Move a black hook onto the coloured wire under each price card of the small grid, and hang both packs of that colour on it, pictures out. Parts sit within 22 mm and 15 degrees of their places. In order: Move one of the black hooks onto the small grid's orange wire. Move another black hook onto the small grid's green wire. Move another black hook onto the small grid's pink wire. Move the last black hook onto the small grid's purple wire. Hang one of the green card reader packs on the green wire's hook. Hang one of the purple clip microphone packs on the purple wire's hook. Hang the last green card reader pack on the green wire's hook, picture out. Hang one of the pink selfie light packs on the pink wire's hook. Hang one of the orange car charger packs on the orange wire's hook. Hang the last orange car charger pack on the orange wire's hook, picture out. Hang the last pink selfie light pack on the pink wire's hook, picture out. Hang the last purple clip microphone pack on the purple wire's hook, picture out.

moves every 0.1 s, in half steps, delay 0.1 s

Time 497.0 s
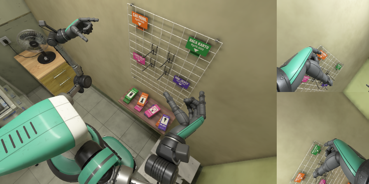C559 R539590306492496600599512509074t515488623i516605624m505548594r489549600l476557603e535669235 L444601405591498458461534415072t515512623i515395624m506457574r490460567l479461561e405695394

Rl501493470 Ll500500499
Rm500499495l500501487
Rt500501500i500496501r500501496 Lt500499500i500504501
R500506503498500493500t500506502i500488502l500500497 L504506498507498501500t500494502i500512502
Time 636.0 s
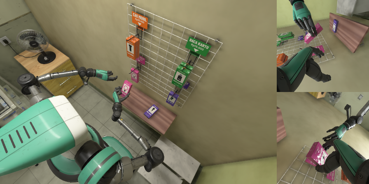C559 R476712386562512577422498563059t515508625i524582626m507582625r490543556l478542551e524714275 L449713426554549569421500561076t515499625i523408626m506408626r490460566l479461559e329677378

R517456532516500485500e503484517
R516474523511500491500
hold
hold
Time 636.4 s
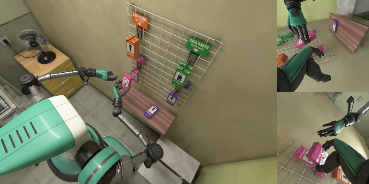C559 R478702392563496577423498563059t515508625i524582626m507582625r490543556l478542551e524712279 L449713426554549569421500561076t515499625i523408626m506408626r490460566l479461559e329677378

hold
hold
hold
R497500503501498499500
R495502506503496497500
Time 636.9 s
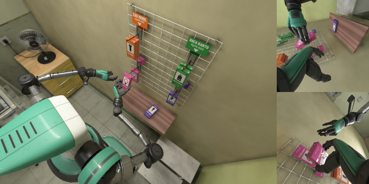C559 R479701393563494577422498563059t515508625i524582626m507582625r490543556l478542551e524712279 L449713426554549569421500561076t515499625i523408626m506408626r490460566l479461559e329677378

R493504507504494498500
R495504506504496498500
R496502504503498497500
hold
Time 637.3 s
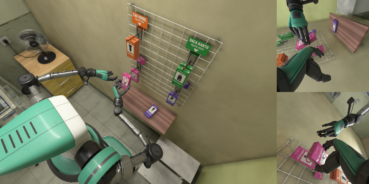C559 R478702395561491579421498561059t515508625i524582626m507582625r490543556l478542551e523713279 L449713426554549569421500561076t515499625i523408626m506408626r490460566l479461559e329677378

hold
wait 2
R504504504501500501500
R510508510
R513512515501502501500
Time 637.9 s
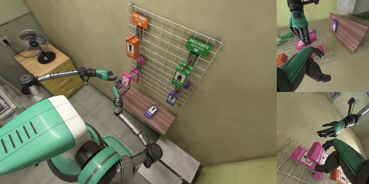C559 R478702395560491579420498561059t515508625i524582626m507582625r490543556l478542551e523713279 L449713426554549569421500561076t515499625i523408626m506408626r490460566l479461559e329677378

R513512515
R513512515501500499500
R513512515
R513510518506500497500
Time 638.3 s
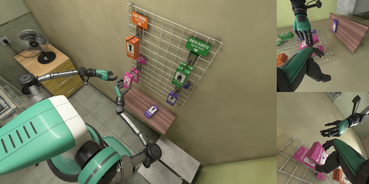C559 R481705398561490579421497561059t515508625i524582626m507582625r490543556l478542551e522714279 L449713426554549569421500561076t515499625i523408626m506408626r490460566l479461559e329677378

R515510519508500494500
R516510521515500490500
R516510523518500487500
R518510525521500484500e479526502
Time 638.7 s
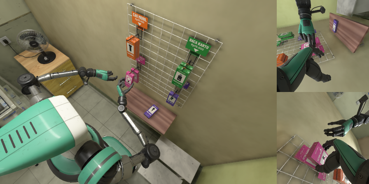C559 R483707402561483578421497561059t515508625i524582626m507582625r490543556l478542551e520717279 L449713426554549569421500561076t515499625i523408626m506408626r490460566l479461559e329677378

R519510526522500482500
R524510530525500482500
R525510532523500481500
R519510523515500487500
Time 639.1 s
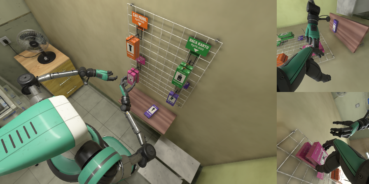C559 R488709408557462573421497561059t515508625i524582626m507582625r490543556l478542551e515723280 L449713426554549569421500561076t515499625i523408626m506408626r490460566l479461559e329677378

R510508512508498494500
hold
R500500500
hold
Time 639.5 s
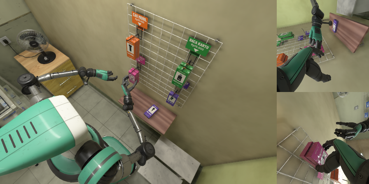C559 R490710411555456571420497560059t515508625i524582626m507582625r490543556l478542551e513723283 L449713426554549569421500561076t515499625i523408626m506408626r490460566l479461559e329677378

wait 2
R500500500t500506500i500497500m500497500
Rt500499500i500499500m500499500
Ri500501500m500501500
Rt500499500i500502500m500502500
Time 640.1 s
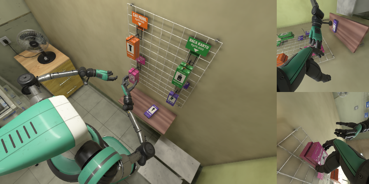C559 R490710411555456571420497560061t515506624i524582626m507582625r490543556l478542551e513723283 L449713426554549569421500561076t515499625i523408626m506408626r490460566l479461559e329677378

Rt500499500i500503500m500503500
Rt500498500i500503500m500503500
Rt500493500i500509500m500509500r500500503l500499503
Rt500495500r500499503
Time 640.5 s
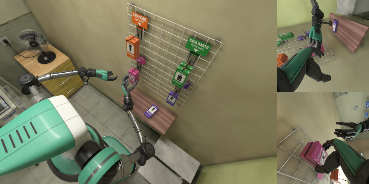C559 R490710411555456571420497560066t515504625i524586626m507586625r490543556l478542551e513723283 L449713426554549569421500561076t515499625i523408626m506408626r490460566l479461559e329677378

Rt500498500r500498507l501498506
Rr500499504l501499503
R497502494
R490508488r500500502l500500502
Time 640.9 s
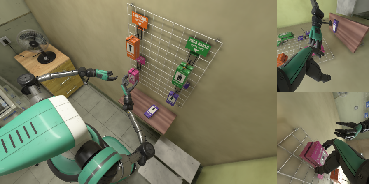C559 R490710411555456571420497560077t515501625i524593626m507593625r490541562l478540556e513723283 L449713426554549569421500561076t515499625i523408626m506408626r490460566l479461559e329677378

R481518474496502502500
R467528459492502506500r500500502
R461534450483500512500r500500502l501500502
R463536449477500519500
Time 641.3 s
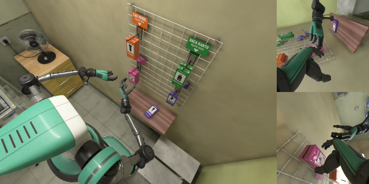C559 R485715405557460572421497561077t515501625i524593626m507593625r490541564l478539558e512726279 L449713426554549569421500561076t515499625i523408626m506408626r490460566l479461559e329677378

R474534451471500522500
R488532457470502524500r500499501e520492470
R507530460468502525500
R518530463468502525500
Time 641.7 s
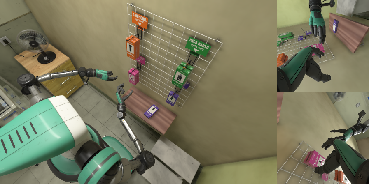C559 R481722395561484578421497562077t515501625i524593626m507593625r490540566l479539559e513729271 L449713426554549569421500561076t515499625i523408626m506408626r490460566l479461559e329677378

R528528464470502527500
R537526466470504527500
R543524466470504527500
R543524466470504527500
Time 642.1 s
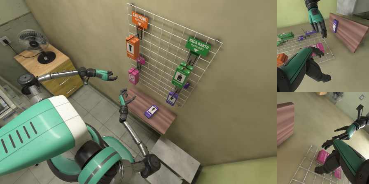C559 R486728389563509577422496563077t515501625i524593626m507593625r490540566l479539559e520723265 L449713426554549569421500561076t515499625i523408626m506408626r490460566l479461559e329677378

R544526467470504527500
R546526469468504528500
R546526469468504528500
R546524469471504528500
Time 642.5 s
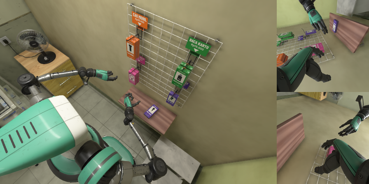C559 R496735381559540570425496566077t515501625i524593626m507593625r490540566l479539559e528713260 L449713426554549569421500561076t515499625i523408626m506408626r490460566l479461559e329677378

R546528469470504527500
R548530468470504527500
R550534470470504527500
R553538473470504527500e519448488
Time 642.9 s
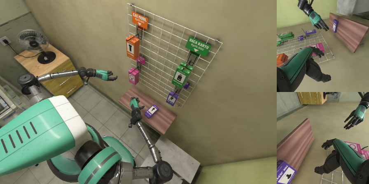C559 R505742374551563558427496568077t515501625i524593626m507593625r490540566l479539559e533704255 L449713426554549569421500561076t515499625i523408626m506408626r490460566l479461559e329677378

R556544472470504527500
R559548475470504527500
R560552477471504525500
R557554479473504524500
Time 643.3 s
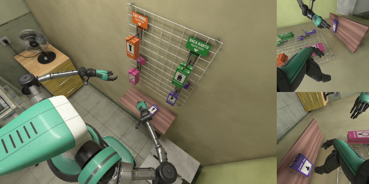C559 R516753368540582542429498571077t515501625i524593626m507593625r490540566l479539559e536694253 L449713426554549569421500561076t515499625i523408626m506408626r490460566l479461559e328678378

R548546484479504519500
R531532490486502515500
R515518495493502507500
R507508498
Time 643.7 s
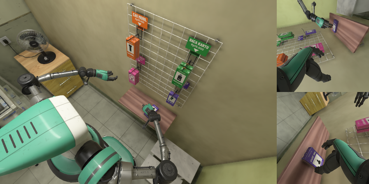C559 R524762365530591530431499572077t515501625i524593626m507593625r490540566l479539559e536693255 L449713426554549569421500561076t515499625i523408626m506408626r490460566l479461559e328678378

hold
hold
hold
R500508503
R503520508500498500500
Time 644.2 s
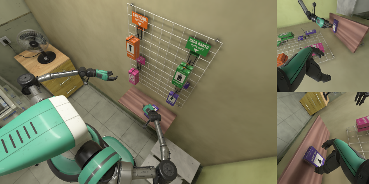C559 R525762365530591529431499572077t515501625i524593626m507593625r490540566l479539559e536693255 L449713426554549569421500561076t515499625i523408626m506408626r490460566l479461559e328678378

R508536515
R511548521500498500500
R514550521
R515546516e491518527
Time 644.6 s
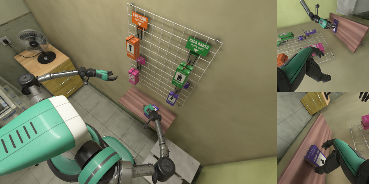C559 R526770368529591530430499572077t515501625i524593626m507593625r490540566l479539559e535697259 L449713426554549569421500561076t515499625i523408626m506408626r490460566l479461559e328678378

R513536512e494512521
R509526508
R504514504
R501502501
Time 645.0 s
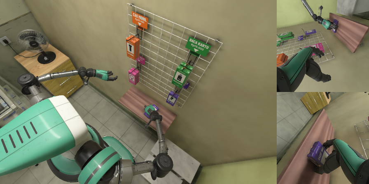C559 R528777371529591530430499572077t515501625i524593626m507593625r490540566l479539559e534700263 L449713426554549569421500561076t515499625i523408626m506408626r490460566l479461559e329677378

hold
hold
Rt500504500i500496500m499495500
hold
Rt500504500i500495500m500495500
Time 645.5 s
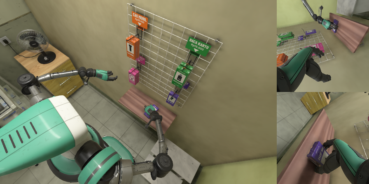C559 R529777371529591530430499571073t515503625i524592625m506590625r490540566l479539559e533700263 L449713426554549569421500561076t515499625i523408626m506408626r490460566l479461559e329678378

Rt500504500i500495500m500495500
Rt499504500i500495500m500495500
Rt499504500i500495500m500495500
Rt500504500i500494500m500495500
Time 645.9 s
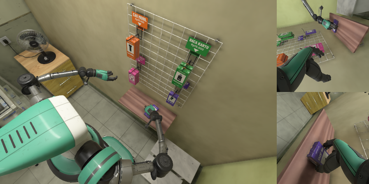C559 R528777371529591530430499572064t515507625i523588625m506585626r490540566l479539559e533700263 L449713426554549569421500561076t515499625i523408626m506408626r490460566l479461559e328678378

Rt500499500m500500499
Ri500494500m500501500
Ri501495500
Ri501495500
